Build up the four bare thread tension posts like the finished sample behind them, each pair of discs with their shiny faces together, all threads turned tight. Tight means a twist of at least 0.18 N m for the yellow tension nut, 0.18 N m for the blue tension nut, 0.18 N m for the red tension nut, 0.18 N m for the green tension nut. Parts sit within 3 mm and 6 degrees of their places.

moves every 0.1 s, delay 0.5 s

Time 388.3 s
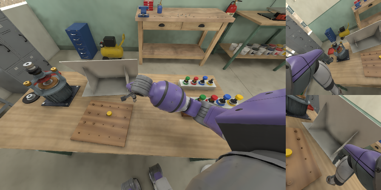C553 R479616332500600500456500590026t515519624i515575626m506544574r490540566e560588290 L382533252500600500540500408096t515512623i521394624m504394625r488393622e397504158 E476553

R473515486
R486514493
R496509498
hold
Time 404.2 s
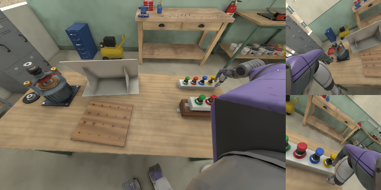C553 R621615362500600500532499595020t515519624i515565624m507544574r490540566e614548267 L382533252500600500540500408096t515512623i521394624m504394625r488393622e397504158 E476553

R512500511i499508501e496493513
R516500506i498508500e497498507
R518500499i498506500e500498501
R517501492i498501500
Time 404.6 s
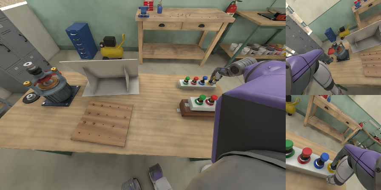C553 R617615367500600500531500595021t515520624i517568625m507544574r490540566e613547271 L382533252500600500540500408096t515512623i521394624m504394625r488393622e397504158 E476553

R512501488i498496500
R507501485i498493500
R500501484i499492499
R494501485i501491499
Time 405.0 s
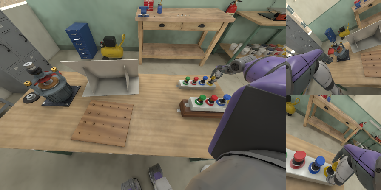C553 R622616371500600500530500595027t515520624i516579626m507544574r490541566e612544276 L382533252500600500540500408096t515512623i521394624m504394625r488393622e397504157 E476553

R488500489i502491499
R483500494i502490499
R481501501
R482502507i501498500
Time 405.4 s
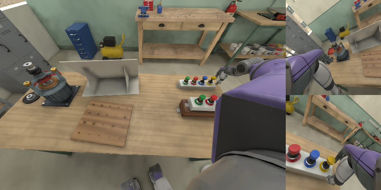C553 R626616366500600500531500595028t515519624i513580626m507544574r490540566e613544273 L382533252500600500540500408096t515512623i521394624m504394625r488393622e397504158 E476553

R487503512i501502501
R493503514i500505502
R501502515i500507502
R507500514i499508501
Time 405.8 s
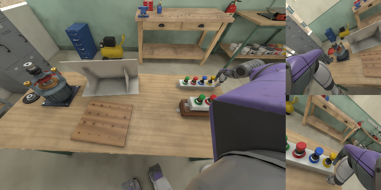C553 R622615363500600501532499595022t515519624i515569624m507544574r490540566e614547267 L382533252500600500540500408096t515512623i521394624m504394625r488393622e397504158 E476553

R512499510i499506500e496490514
R516499506i498507500e497495508
R519500500i498508500
R519501493
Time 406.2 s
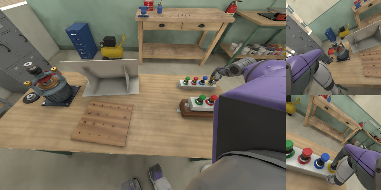C553 R617616367500600500531500595022t515520624i516568625m507544574r490540566e613545272 L382533252500600500540500408096t515512623i521394624m504394625r488393622e397504158 E476553

R514501487i498497500
R506501485i498494500
R502501487i499493500
Ri501492500
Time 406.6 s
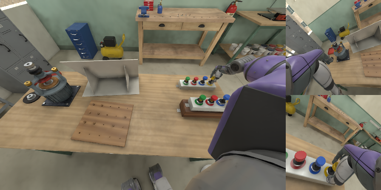C553 R622616371500600500530500595026t515520624i516578626m507544574r490540566e612541277 L382533253500600500540500408096t515512623i521394624m504394625r488393622e397504157 E476553

Ri501492499
R499500500i501493499
Ri502494499
hold
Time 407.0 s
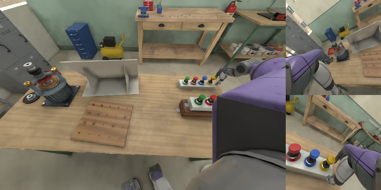C553 R626616366500600500531500595028t515519624i513580626m507544574r490540566e613541274 L382533253500600500540500408096t515512623i521394624m504394625r488393622e397504158 E476553

Ri502495500e500506497
Re499515495
Re497522493
Re495524494
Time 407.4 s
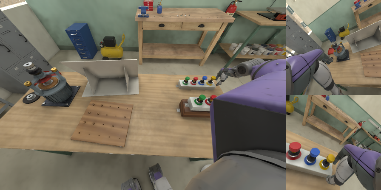C553 R626616365500600500531500595025t515519624i514575625m507544574r490540566e614542272 L382533253500600500540500408096t515512623i521394624m504394625r488393622e397504158 E476553

Re494523495
R498500500i501497500e492524496
R497500498e492523495
R493500494e496516491
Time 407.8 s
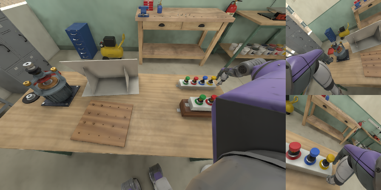C553 R626616365500600500531500595024t515519624i515573625m507544574r490540566e614544271 L382532252500600500540500408096t515512623i521394624m504394625r488393622e397504158 E476553

R489500491
R484500493i502497500
R481501499
R482502506
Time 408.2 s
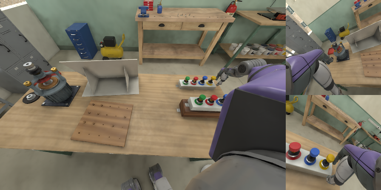C553 R626616365500600500531500595024t515519624i515574625m507544574r490540566e611555269 L382533252500600500540500408096t515512623i521394624m504394625r488393622e397504158 E476553

R486503511i502503501
R492503514i501505501
R498502515i500506501
R505500515i499507500
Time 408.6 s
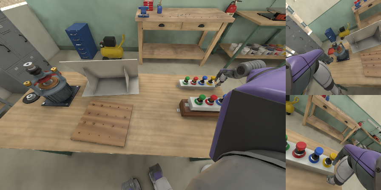C553 R622615362500600501532499595022t515519624i515570625m507544574r490540566e610559265 L382533252500600500540500408096t515512623i521394624m504394625r488393622e397504158 E476553

R510500512i499505500
R515500507
R518500502i498506500
R518501495i497502500
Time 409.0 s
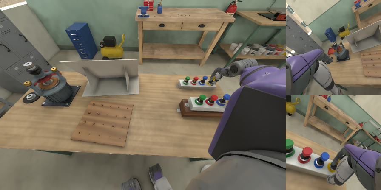C553 R617616367500600500531500595022t515520624i517570626m507544574r490541566e609559268 L382533252500600500540500408096t515512623i521394624m504394625r488393622e397504158 E476553

R514501489i498497500
R508500485i498494499
R502500484i499492499
R496500485i500492499
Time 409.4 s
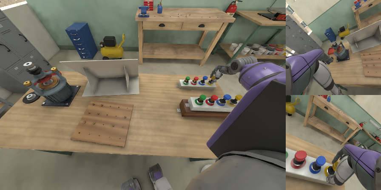C553 R621616371500600500530500595026t515520624i518578626m507544574r490541566e608558273 L382533252500600500540500408096t515512623i521394624m504394625r488393622e397504157 E476553

R490500488i501493500
R485500493i502493500
R481501498i502493500
R481502506
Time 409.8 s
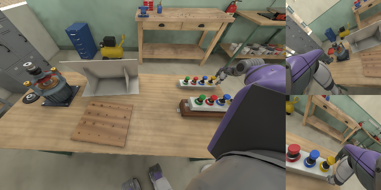C553 R626616366500600500531500595028t515519624i514580625m507544574r490540566e609557271 L382533252500600500540500408096t515512623i521394624m504394625r488393622e397504158 E476553

R486503511i501501500
R492503514i500504500
R498501516i500506501
R505501515i499509501
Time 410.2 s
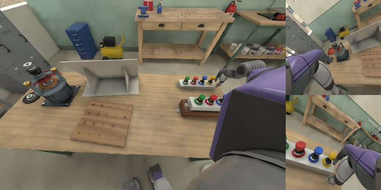C553 R622616362500600501532499595023t515519624i514571625m507544574r490540566e610559265 L382533252500600500540500408096t515512623i521394624m504394625r488393622e397504158 E476553

R511500513i499509501
R515500508i498508501
R517500504500498500500i498508501
R514500503499492500500i497504500
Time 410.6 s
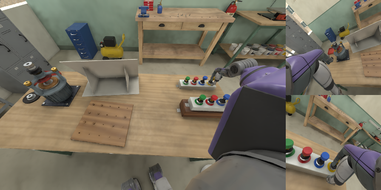C553 R617616366500600500531500595020t515520624i516566624m507544574r490540566e610559268 L382533252500600500540500408096t515512623i521394624m504394625r488393622e397504158 E476553

R508499505500485500500
R504498507500482499500i499498499
R502498507500479499500i500496500
R502499504500472500500i501496500
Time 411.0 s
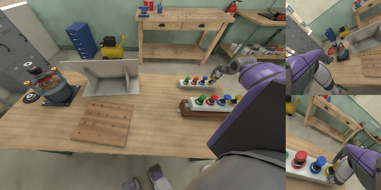C553 R621616371500600500530500595026t515520624i517577626m507544574r490541566e608558273 L382533252500600500540500408096t515512623i521394624m504394625r488393622e397504157 E476553

R501500501500469500500
R499500500501480500500
hold
hold
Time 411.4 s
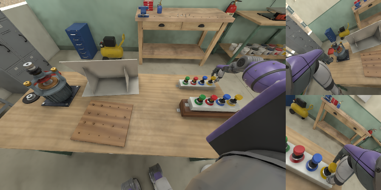C553 R624616373500600499508501600026t515519624i514578625m507544574r490541566e607557277 L382533252500600500540500408096t515512623i521394624m504394625r488393622e397504158 E476553

hold
Rt500503500i500496500
Rt500504500i500495500
R500500500500502500500t500504500i500495500
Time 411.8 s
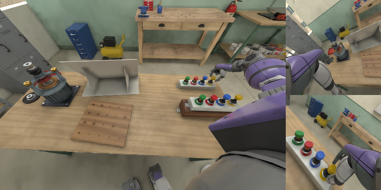C553 R624616374500600500475500597025t515519624i515574625m507544574r490540566e602557285 L382533252500600500540500408096t515512623i521394624m504394625r488393622e397504158 E476553

R500500500500503500500t500504500i500495500
R500499500500503500500t500504500i500495500
R500500500500504500500t500504500i500499500
R500500500500506500500t500504500
R500500500500509500500t500504500
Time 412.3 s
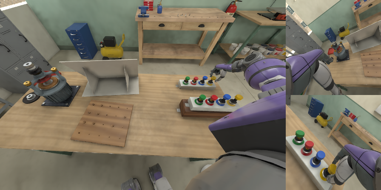C553 R624616374500600500475500597021t515521624i515571625m507544574r490540566e602557285 L382533252500600500540500408096t515512623i521394624m504394625r488393622e397504158 E476553

R500500500500511500500t501510498i502487497
R500500500500513500500t503526491i505470489m500500497r500500498
R500500500500514500500t506540480i508457478r500500497
R500500500500514500500t506542478i504456475m500500497
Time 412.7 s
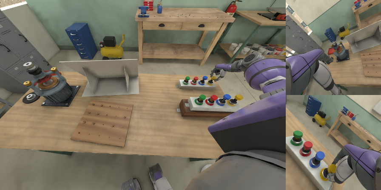C553 R624616374500600500479500598015t515526624i515568626m507544574r490540566e603557284 L382533252500600500540500408096t515512623i521394624m504394625r488393622e397504158 E476553

R499499500500513500500t509542478m500500497r500500497
R501499500500514500500t512542478i506457475m500500497r500500497
R502499501500514500500m500500497e503495497
R502499500500514500500m500500497r500501497
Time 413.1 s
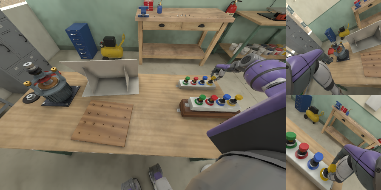C553 R624616374500600500495500600012t515529624i519567626m507544573r490541565e605557280 L382533252500600500540500408096t515512623i521394624m504394625r488393622e397504158 E476553

R501499500500514500500
R501499500500514500500t510542477i508457476m500500497r500501497
R501499500500513499500
R501499500500512499500
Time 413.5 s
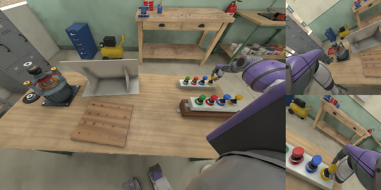C553 R624616374500600500516500599010t510530624i517566625m507544569r490541561e607556278 L382533252500600500540500408096t515512623i521394624m504394625r488393622e397504158 E476553

R501499500500512500500m500501498r500501499
R501499500500512500500
R501499500500511500500
R501499500500509500500
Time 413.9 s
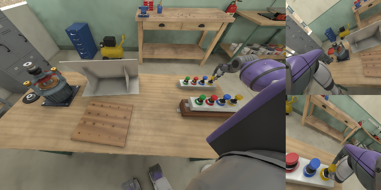C553 R624616374500600500535500594011t514530624i516566625m507544565r490542558e607555277 L382533252500600500540500408096t515512623i521394624m504394625r488393622e397504158 E476553

R501499500500507500500
R501499500500505500500
R501499500500504500500t511542477
R501499500500504500500
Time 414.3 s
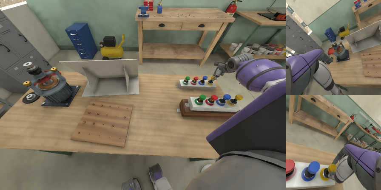C553 R624616374500600500551500586011t514530624i516566625m507545563r490543556e607556278 L382533252500600500540500408096t515512623i521394624m504394625r488393622e397504158 E476553

R501499500500504500500
R501499500499504500500
R501499500499505499500
R501499500500505499500
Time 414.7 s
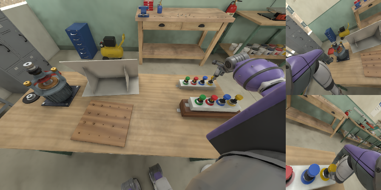C553 R624616374500600500559500581011t513530624i516566625m507545562r490543556e606557279 L382533252500600500540500408096t515512623i521394624m504394625r488393622e397504158 E476553

R501499500500504500500
R502499500500504500500t512542477
R501499500500504500500
R501499500500505500500
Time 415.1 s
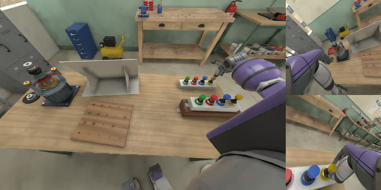C553 R624616374500600500563500578011t514530624i516566625m507545562r490543556e605558280 L382533252500600500540500408096t515512623i521394624m504394625r488393622e397504158 E476553

R501499500500505500500
R501499500500504500500
R501499500500504500500
R501499500500505500500
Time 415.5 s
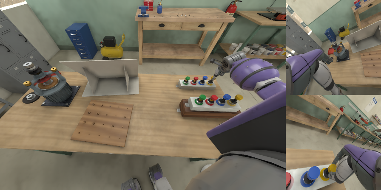C553 R624616374500600500568500574011t514529624i516566625m507545562r490543556e604558280 L382533252500600500540500408096t515512623i521394624m504394625r488393622e397504158 E476553

R501499500500505500500
R501499500499505500500
R501499500499505500500
R501499500500504500500
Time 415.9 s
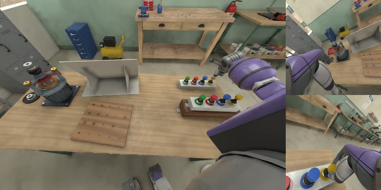C553 R624616374500600500572500570011t515529624i516566625m507545562r490543556e604559281 L382533252500600500540500408096t515512623i521394624m504394625r488393622e397504158 E476553

R501499499500504500500
R501499500500505500500
R501499500500505500500
R501499500500505500500
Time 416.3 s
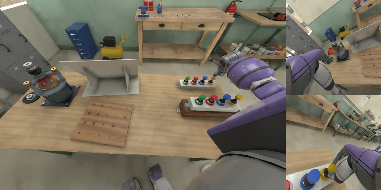C553 R624616374500600500576500565011t515529624i516566625m507545562r490543556e602560282 L382533252500600500540500408096t515512623i521394624m504394625r488393622e397504158 E476553

R501499500500504500500
R501499499500504500500
R500500500500500500500t512543477i508458477
hold
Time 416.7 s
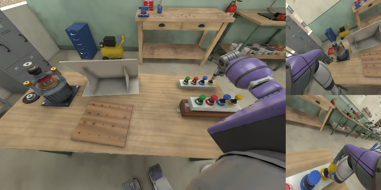C553 R624616374500600500579500561011t515529624i516566625m507545562r490543556e602560283 L382533252500600500540500408096t515512623i521394624m504394625r488393622e397504158 E476553

hold
hold
hold
Rt511540480i507461480
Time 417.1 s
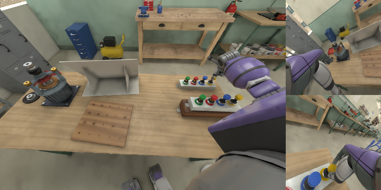C553 R624616374500600500583500556011t515529624i516566625m507545562r490543556e601561284 L382533252500600500540500408096t515512623i521394624m504394625r488393622e397504158 E476553

Rt505519494i502481494
Rt500499500i500501500
hold
Rt501499500i500502500
Rt501499500i500502500
Rt501497500i500503500
Rt501491500i500508500m500499505r500498504
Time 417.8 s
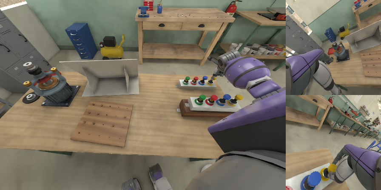C553 R624616374500600500582500558012t515529624i516566625m507545562r490543556e601561284 L382533252500600500540500408096t515512623i521394624m504394625r488393622e397504158 E476553

Rt501493500i500506500m500499506r500498506
Rt500496500i499502500m500500507r500498507
Rm500500506r500499506
R500496500m500500505
